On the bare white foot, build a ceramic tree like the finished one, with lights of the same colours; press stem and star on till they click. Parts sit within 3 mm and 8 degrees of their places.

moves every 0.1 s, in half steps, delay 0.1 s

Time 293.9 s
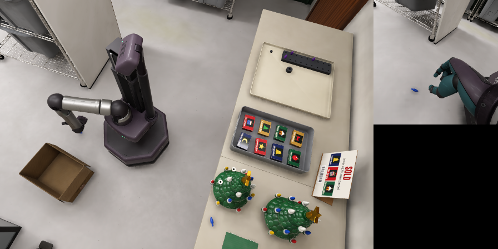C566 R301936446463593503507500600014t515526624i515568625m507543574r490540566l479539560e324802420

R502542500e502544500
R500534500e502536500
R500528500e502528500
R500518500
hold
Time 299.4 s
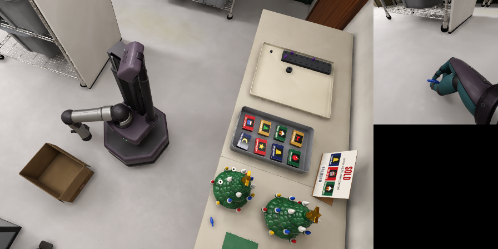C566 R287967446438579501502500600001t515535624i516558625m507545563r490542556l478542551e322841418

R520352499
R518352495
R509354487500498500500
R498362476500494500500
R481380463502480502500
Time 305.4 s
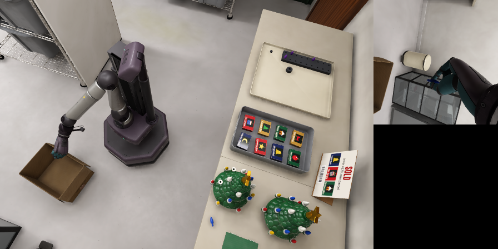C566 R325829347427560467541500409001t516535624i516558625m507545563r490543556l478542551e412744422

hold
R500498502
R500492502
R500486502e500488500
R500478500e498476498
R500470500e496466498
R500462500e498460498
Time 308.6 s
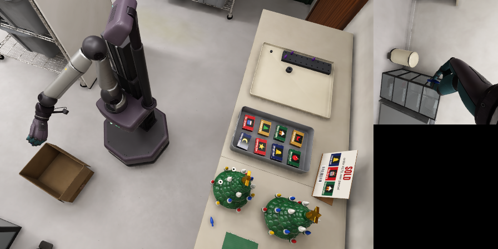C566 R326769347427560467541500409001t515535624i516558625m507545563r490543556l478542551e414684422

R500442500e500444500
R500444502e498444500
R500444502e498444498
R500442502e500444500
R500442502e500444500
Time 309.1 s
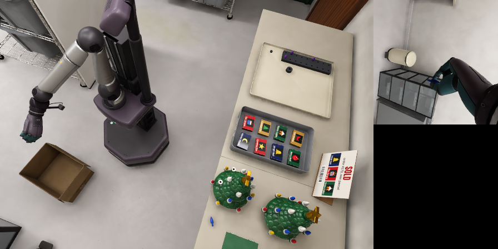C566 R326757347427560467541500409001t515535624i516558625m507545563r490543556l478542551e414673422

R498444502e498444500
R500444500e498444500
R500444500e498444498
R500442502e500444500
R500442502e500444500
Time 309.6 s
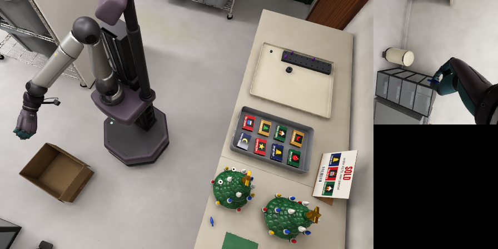C566 R326746347427560467541500409001t515535624i516558625m507545563r490543556l478542551e414661422

R500442502e500444500
R500444500e500444498
R500446502e498444498
R500452502e494444496
R500460502e490448497
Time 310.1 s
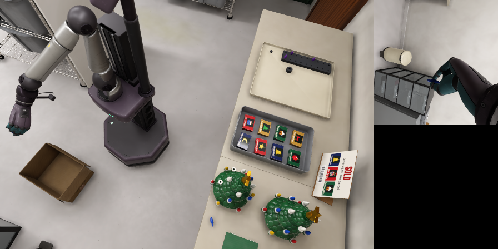C566 R326734347427560467541500409001t515535624i516558625m507545563r490543556l478542551e413649422

R500468502e492458497
R500478500e496472498
R500486502e500486500
R500492502
hold
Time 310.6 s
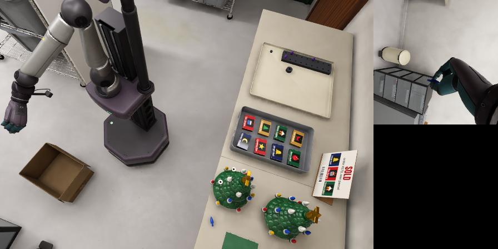C566 R326729347427560467541500409001t515535624i516558625m507545563r490543556l478542551e412644422

hold
hold
hold
E510499
E535496
Rt500514496 E569493
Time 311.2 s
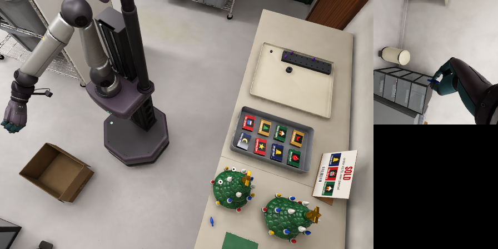C566 R326729347427560467541500409001t515535624i516558625m507545563r490543556l478542551e413644422

E598489
E613488
E609488
E586491
hold
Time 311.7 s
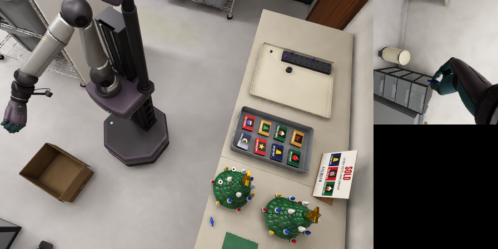C566 R326729347427560467541500409001t514535624i516557625m507545563r490543556l478542551e413644422

Rt503514495
hold
hold
hold
hold
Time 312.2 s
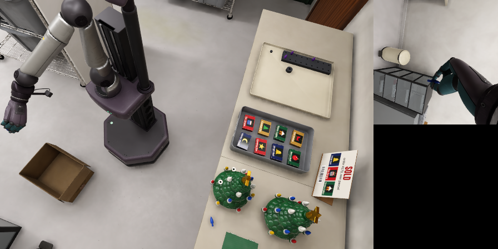C566 R326729347427560467541500409001t514535624i516557625m507545563r490543556l478542551e413644422

hold
B500501501
B500503505
B499507513
B498511522
B498516530
B497520538
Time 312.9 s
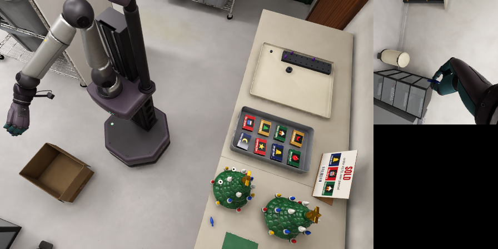C566 R333729341429560464545500411001t514535624i516557625m507545563r490543556l478542551e417644419

B497524545
B496527552
B495530558
B494533564
B494536569
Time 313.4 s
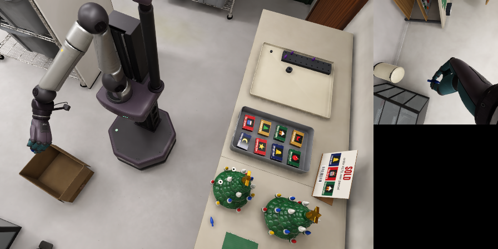C566 R365729320437560451562500421001t514535624i516557625m507545563r490543556l478542551e434644413

B494538573
B493540576
B492541579
B492542582
Rt504514495 B492542583
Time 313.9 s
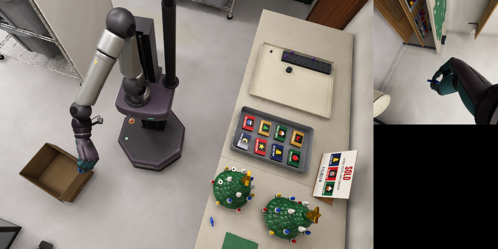C566 R419729302453560435581500442001t514535624i516557625m507545563r490543556l478542551e460644411

B493543582
B493542581
B492541580
B492540578
B493539575
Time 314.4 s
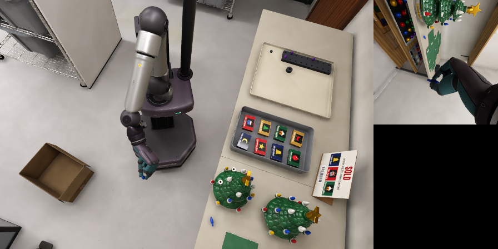C566 R481729300475560424595500469001t516535624i516557625m507545563r490543556l478542551e486644416

B494537571
B495534566
B495531560
Rt500514495 B496528554
B496525548
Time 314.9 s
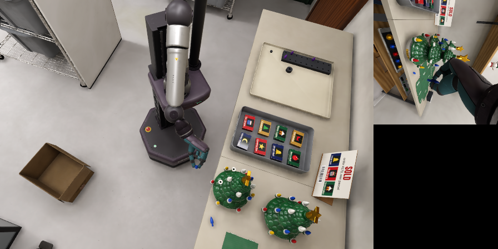C566 R530729313495560420600500494001t516535624i516557625m507545563r490543556l478542551e505644425

B497521541
B498517533
B499513525
B499509516
B499504508
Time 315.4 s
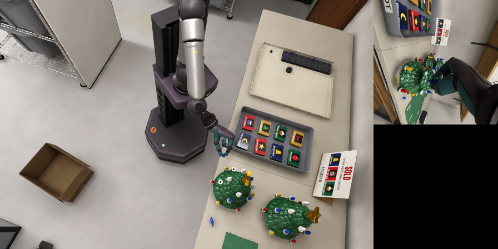C566 R553729324506560420600500507001t515535624i516557625m507545563r490543556l478542551e513644432

hold
hold
hold
hold
R500500498
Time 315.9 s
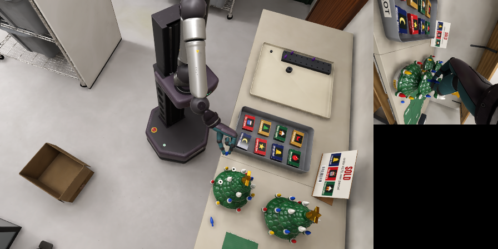C566 R554729325506560420600500508001t515535624i516557625m507545563r490543556l478542551e513644432

R511502482498498500500
R524504463496496499500
R535508443494494499500
R542514432492492498500
R538516440492492498500
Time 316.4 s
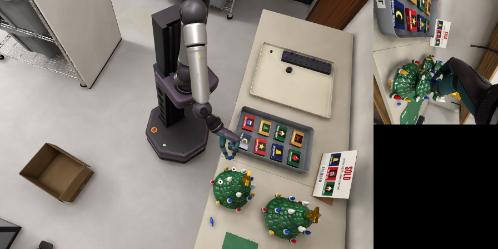C566 R559730317509558419599500511001t515535624i516557625m507545563r490543556l478542551e513644422

R531516452492494500500
R517510473
hold
hold
hold
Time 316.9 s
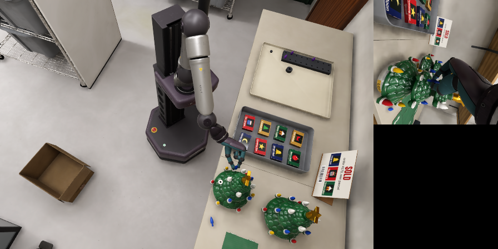C566 R563732311511555417599500513001t515535624i516557625m507545563r490543556l478542551e514645413

hold
hold
hold
R496500501
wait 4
R498510501501500496500
R497520503500500492500
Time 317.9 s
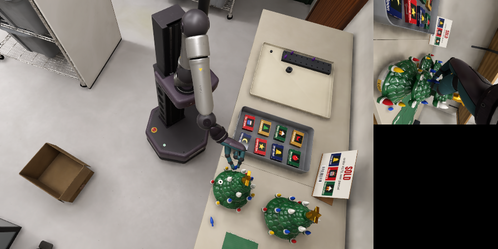C566 R563732310511555417599500513001t515535624i516557625m507545563r490543556l478542551e514645413

R497524503
R498520501
R500516502
R498514501
R498510501
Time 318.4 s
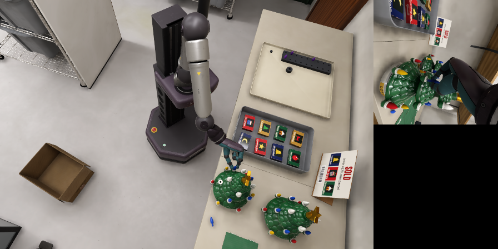C566 R563737311513555417599497513001t515535624i516557625m507545563r490543556l478542551e515646409

hold
hold
hold
R498498500t504514496
R500494500
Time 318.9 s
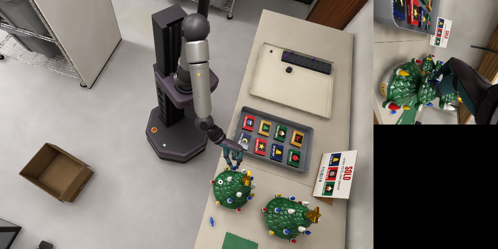C566 R563737311513555417599497514001t514536624i516558625m507545563r490543556l478542551e515646409

R500492500
R502490500
hold
hold
hold
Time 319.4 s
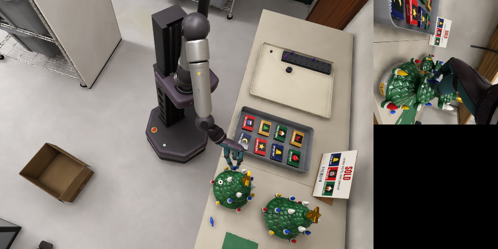C566 R563736311513555417599497513001t515535624i516557625m507545563r490543556l478542551e515645410

hold
R500500500
hold
R500504500
R498504501
R498506501
R498506501
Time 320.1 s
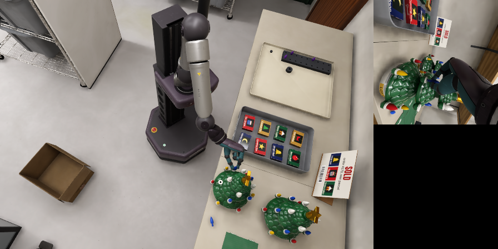C566 R564736311513555417599497513001t515535624i516557625m507545563r490543556l478542551e515646410

hold
hold
hold
R498498501
R498494501
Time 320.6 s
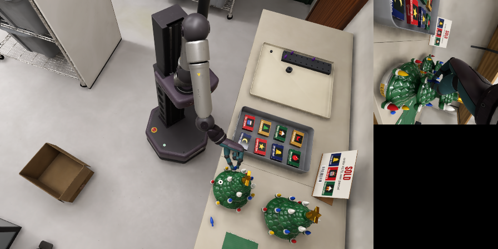C566 R563737311513555417599497514001t515535624i516557625m507545563r490543556l478542551e515646409

hold
R498494501
R498498501
R498502501
R498506501
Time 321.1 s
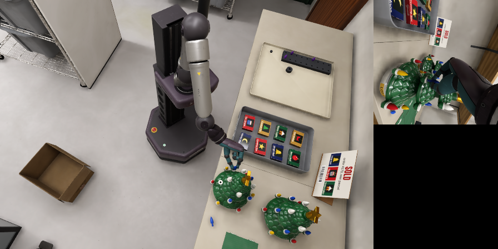C566 R563736311513555417599497513001t516535624i516557625m507545563r490543556l478542551e515645410

R500506502
R500504502
hold
hold
hold
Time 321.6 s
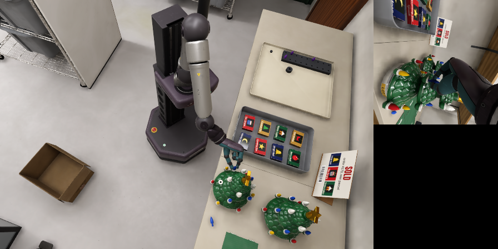C566 R563737311513555417599497513001t516535624i516557625m507545563r490543556l478542551e515646409

R498504501
R498510501
R498510501
hold
hold
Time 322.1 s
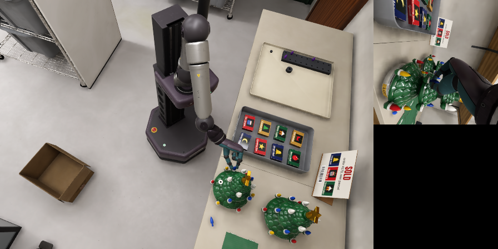C566 R563739311513555417599497513001t516535624i516557625m507545563r490543556l478542551e515646408

hold
hold
R500502502
R500504502
hold
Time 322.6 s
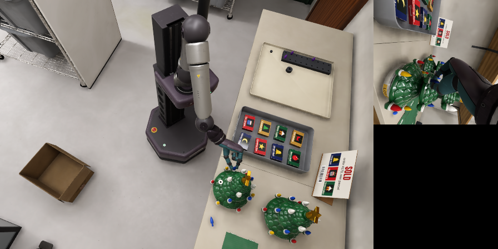C566 R563739311513555417599497513001t516535624i516557625m507545563r490543556l478542551e515646408

R502502500500504500500
R504500501500506500500
R506500501500506500500
R503498503500506500500
R503498503500506500500
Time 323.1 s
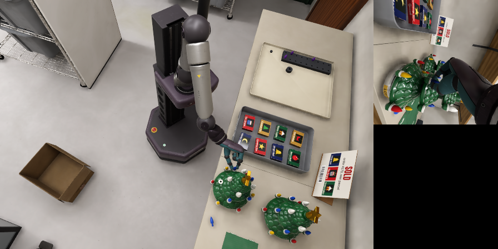C566 R564740311510555417599497510001t516535624i516557625m507545563r490543556l478542551e515646408

hold
hold
hold
hold
Rt501511496i502490496
Rt500504499i500497499
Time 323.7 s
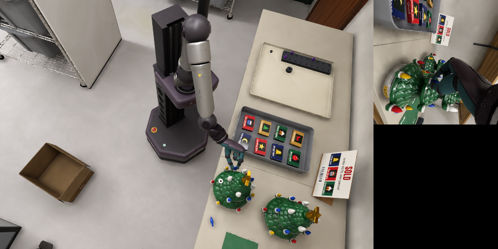C566 R564739311509555417600497508001t515535624i516557625m507545563r490543556l478542551e515646409

Rt500499500i500501500
Rt500497500i499503500
Rt500495500i499505500
Rt500491500i499509500m500499505r500498503l500498504
Rt500494500i500507500m500499504r500497504l500499503
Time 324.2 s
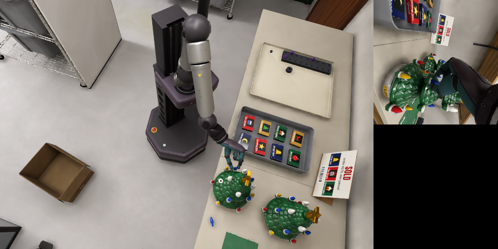C566 R564739311509555417600497508010t515529625i515564626m507544564r490542557l478541552e515646409

Rm499499508r500498506l501498506
hold
Rm500501504l501499504
Ri500499500m500500502r500500502l500500502
Rm500500502r500500502
Rm500500502r500500502l500500501
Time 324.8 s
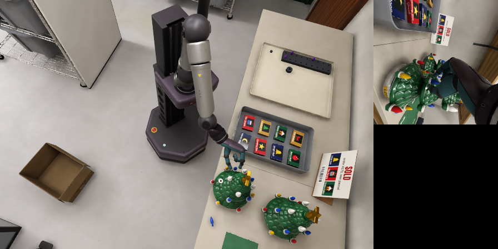C566 R564739311509555417600497508015t515526624i516568626m506543573r490540564l479539559e515646409

Rr500500502
R499498504m500500501
R497488518
R492474537
R475458558
R453452562502502500500
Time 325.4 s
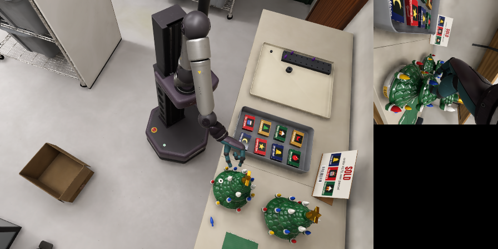C566 R563736316509555417600497509015t515526624i516567626m506543574r490540566l479539559e515645415

R421464533510500501500
R397484492520500503500
R382504453528498503500
R383516426532498504500
R394524407534498505500
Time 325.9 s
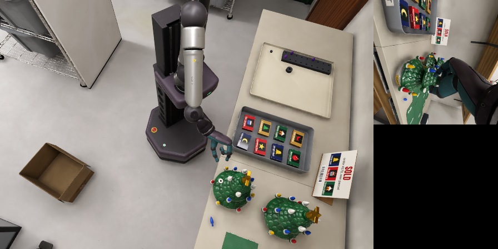C566 R544733315509565424600497509015t515526624i516567626m506543574r490540566l479539559e513644418

R408530394533498507500
R425534382533498507500
R439536375533498507500
R455540371533498507500
R472546369532498504500
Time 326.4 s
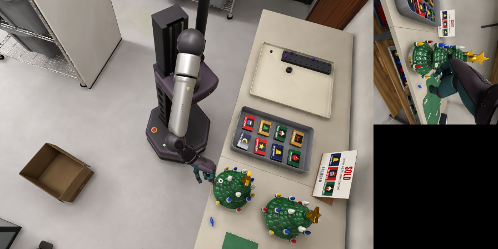C566 R529740291507582443599499510015t515526624i516567626m506543574r490540566l479539559e511652390

R495554373532498504500e500594355
R517564378530498504500e507608361
R538576392528498505500e516616374
R552584408526498505500e524620389
R556588428517498504500e525608411
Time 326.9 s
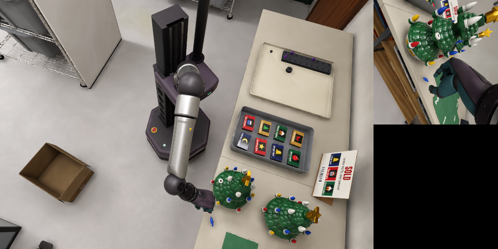C566 R532755268505593462599499512015t515526624i516567626m506543574r490540566l479539559e513674362

R549586446
R535566468502500500500
R521544483
R512520493
hold
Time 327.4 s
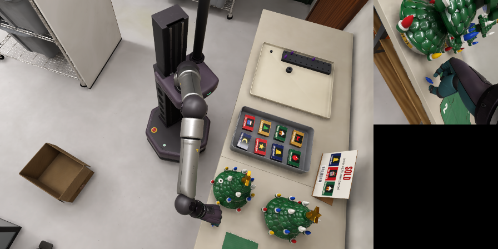C566 R539768260504594467599500512015t515526624i516567626m506543574r490540566l479539559e516686353

hold
hold
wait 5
R508510500500498500500
R516524496
R516532494
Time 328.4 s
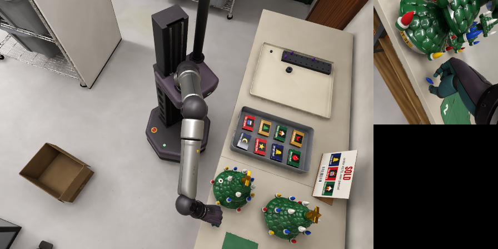C566 R541770260505594466599500513015t515526624i516567626m506543574r490540566l479539559e517688352

R510530492500498500500
R503520495
R500512498
R498506500
hold
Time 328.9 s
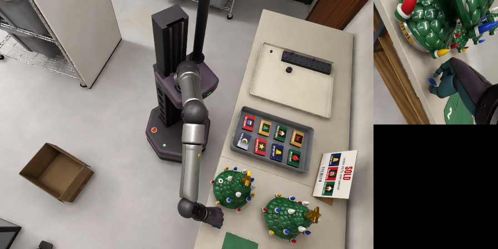C566 R542774258505594466599500514015t515526624i516567626m506543574r490540566l479539559e517692350

R500500502
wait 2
Rt500505500i500495500
R500500502
Rt500505500i500494500
Rt500505500i500494500
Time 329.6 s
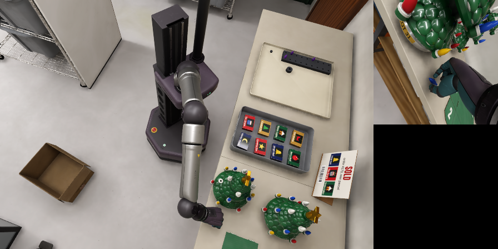C566 R542775258505594466599500514008t515530625i516563626m506543574r490540566l479539559e517692350

Rt500505500i500494500
Rt500505500i501494500
Rt500502499i501497499
Rt500507498i501492497m500500499r500500499l500500499
Rt501513496i502487495m500500497r500500497l501500497
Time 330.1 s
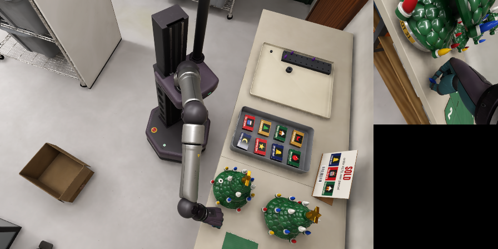C566 R542775258505594466599500514003t515533625i516558626m506543574r490540566l479539559e517692350

R500494502t501515495i502486495
R497474503t502516495i503485495m500500497r500500497l501501497
R491452504500502498500t502515495m500500497r500500497l501500497
R482438508506510491500m500500497l500500498
R470438513515518483500m500500497r500500497l500500498
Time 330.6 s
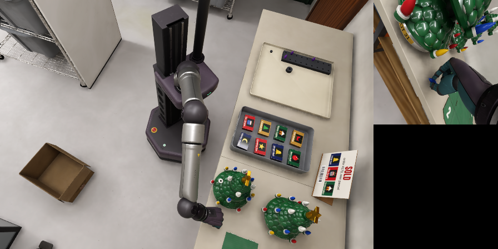C566 R541771258505594467599499513001t515535624i517557626m506543569r491540561l480539555e516689351

R469448517522526477500
R475458516526530472500m500500497r500501497l500501498
R483466518526530470500
R487468517526532470500m500500497l500501498e467488508
R489466518526532470500m500501498r499501499e468484510
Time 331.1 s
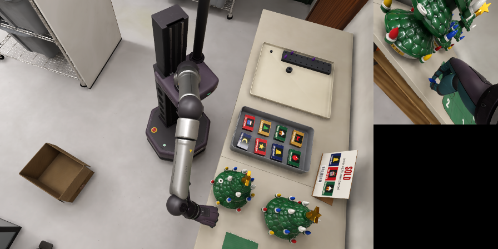C566 R537761262517596480598482493001t515535624i517557626m506544565r491541558l479540552e510686353

R493466519526532470500e472482513
R495468519526532470500
R497470520526532470500t503515495m500501499r500501499l500501499
R497468520526532470500
R497470520526532470500
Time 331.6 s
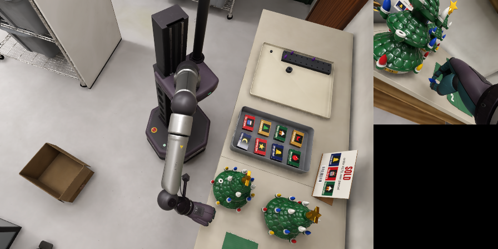C566 R536755266534594492587465466002t515535624i517557626m506545563r490542556l478541551e505682356

R497468520526532470500
R497470520526532470500
R498470522526532470500
R498472522526532470500
R498472524526532472500
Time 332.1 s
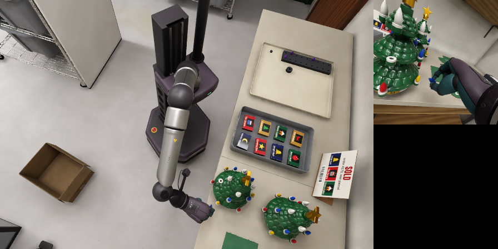C566 R536749270552585499568457441002t516535624i517557626m506545563r490542556l478542550e503676361

R497474526526530472500
R497474528526530470500
R497476528526532470500
R497476528526532470500
R497478528528532470500e489468534
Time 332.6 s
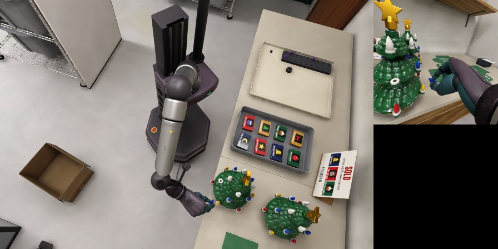C566 R536743275569572500543459420002t516535624i517557626m506545563r490542556l478542550e501670367

R496478530528532470500t504515495r500501500
R496478532526532470500
R498478532526532472500
R498480532526532472500
R495480534526532472500
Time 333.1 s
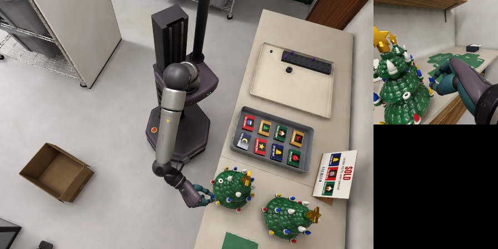C566 R536738280582556495516469406002t518535624i517557626m506545563r490543556l478542550e500663374

R495482534526532470500
R497482534526530470500
R498482532526530470500
R497480536526530470500
R498480539526530472500
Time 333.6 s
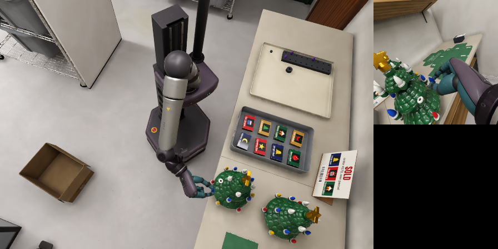C566 R536734286591540485489487401002t518535624i517557626m506545563r490543556l478542550e501657383

R497482534520522480500t501514495i501485494
R499486527511514488500
hold
hold
hold
